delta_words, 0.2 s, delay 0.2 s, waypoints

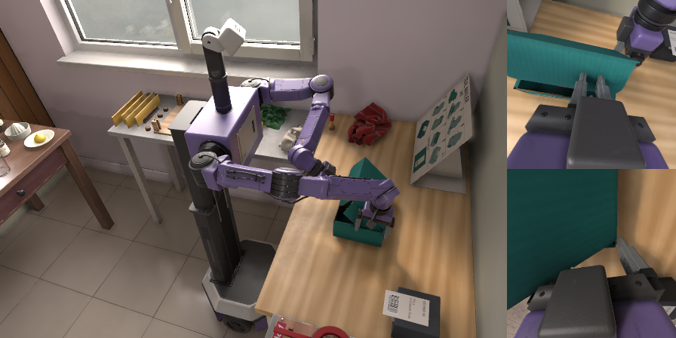R 305 1126 880, -9 99 5, 93 10 -36, 93. L 226 1040 1008, 74 61 -29, -37 0 -93, 20. Base. Camera 1219, -7 66 75, 99 11 0

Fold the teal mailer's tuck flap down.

R down 11 tipnear 1 tipright 1 open 1 L right 12 up 56 near 6 tipaway 16 cw 11 tipleft 7 B500500500
